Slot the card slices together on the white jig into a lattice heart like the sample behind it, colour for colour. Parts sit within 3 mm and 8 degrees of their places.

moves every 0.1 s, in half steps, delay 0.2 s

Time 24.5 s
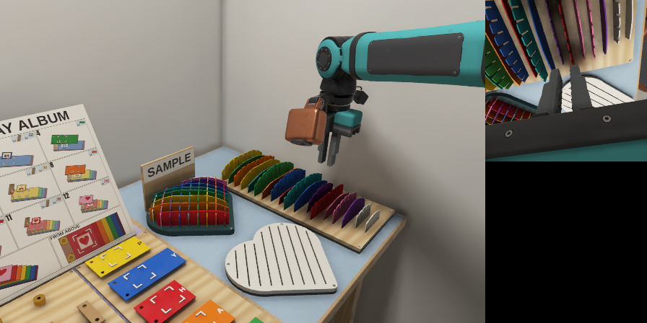C526 R554591435499600500575500434012

R501496497500500500500
hold
R501500497
R501512497
R503530496
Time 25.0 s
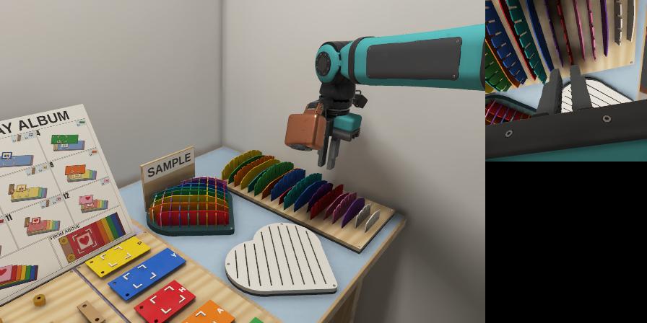C526 R554592435500600500575500434012

R505558493
R507582487
R507590487
R504582491
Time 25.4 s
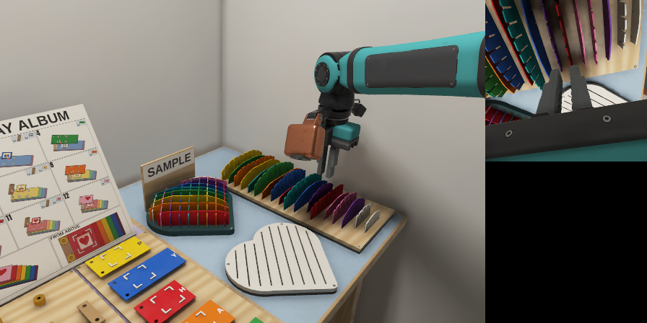C526 R555601434500600500575500434012

R503562496
R504544498
R504524498
hold
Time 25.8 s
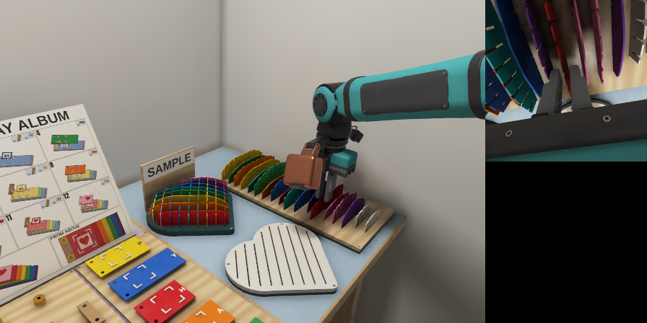C526 R555614433500600500575500434012

hold
R499496498
R499496498500500500488
hold
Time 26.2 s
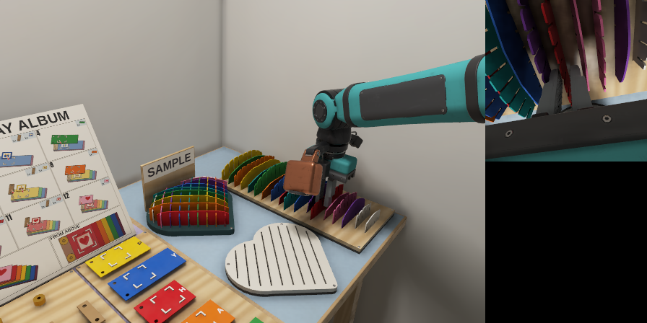C526 R555615433500600500575500434012

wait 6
R503496496
hold
hold
R504496498
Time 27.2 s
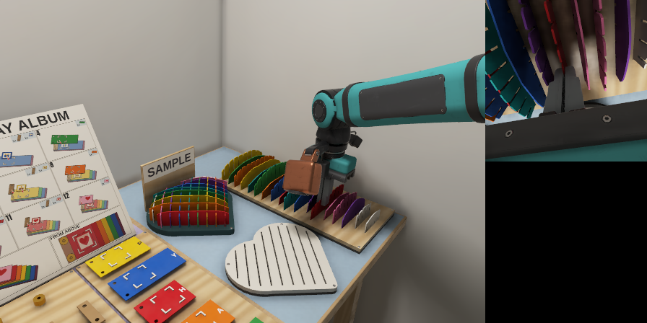C526 R555615433500600500575500434001

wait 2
R501482497
R501464497
R501432497
R502406495500498500500
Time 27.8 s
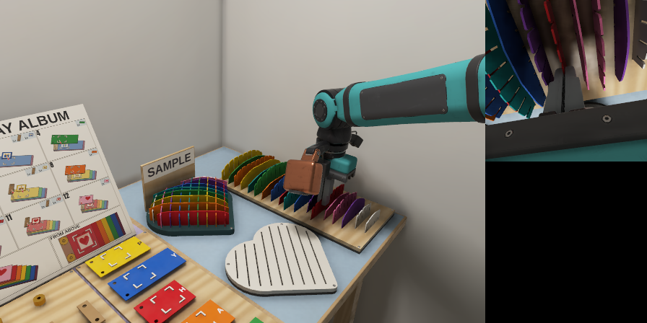C526 R555614433500600500575500434001

R499390480502490499500
R496394462502482499500
R488428434504470498500
R485464415504462498500
